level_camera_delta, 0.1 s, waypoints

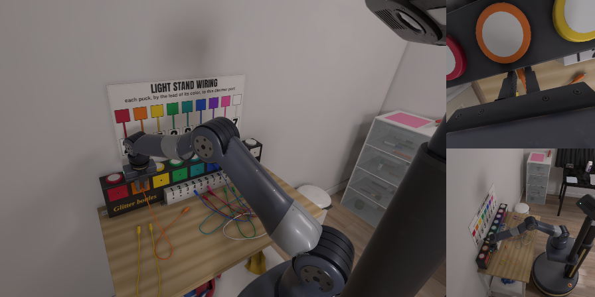R -292 592 716, -12 98 18, 84 0 54, 18. Base. Camera 712, 3 49 87, 100 -5 0

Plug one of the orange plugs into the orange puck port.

R499500500500500500506 B500501500
